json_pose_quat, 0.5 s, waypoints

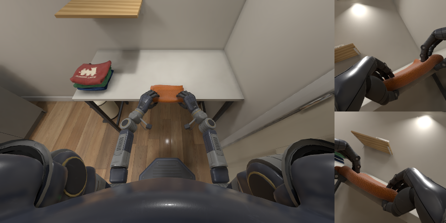R 518 -74 16, 66 50 -55, 55 18 82, 26, tips 15 23 124, 21 65 125, 4 64 126, -12 66 122, -28 68 109. L 518 65 17, 66 -50 -55, -55 18 -82, 29, tips 16 -22 125, 21 -65 125, 4 -66 126, -12 -66 122, -28 -90 109. Base. Head 0 60. Camera 99 0 584, 50 0 -87, 0 -100 0
{"right": {"position": [0.518, -0.074, 0.016], "rotation": [0.169, 0.465, 0.748, 0.442], "gripper": 0.026, "thumb": [0.015, 0.023, 0.124], "index": [0.021, 0.065, 0.125], "middle": [0.004, 0.064, 0.126], "ring": [-0.012, 0.066, 0.122], "little": [-0.028, 0.068, 0.109]}, "left": {"position": [0.518, 0.065, 0.017], "rotation": [0.169, -0.465, 0.748, -0.442], "gripper": 0.029, "thumb": [0.016, -0.022, 0.125], "index": [0.021, -0.065, 0.125], "middle": [0.004, -0.066, 0.126], "ring": [-0.012, -0.066, 0.122], "little": [-0.028, -0.090, 0.109]}, "base": [0.000, 0.000, 0.000], "head": [-0.001, 1.046]}

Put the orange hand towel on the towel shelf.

{"right": {"position": [0.514, -0.075, 0.015], "gripper": 0.000, "thumb": [0.015, 0.031, 0.124], "index": [0.021, 0.055, 0.126], "middle": [0.004, 0.054, 0.125], "ring": [-0.013, 0.056, 0.122], "little": [-0.028, 0.057, 0.109]}, "left": {"position": [0.514, 0.066, 0.016], "gripper": 0.002, "thumb": [0.015, -0.031, 0.125], "index": [0.021, -0.055, 0.126], "middle": [0.004, -0.056, 0.125], "ring": [-0.012, -0.056, 0.122]}, "base": [0.001, 0.000, 0.000], "head": [-0.003, 1.044]}
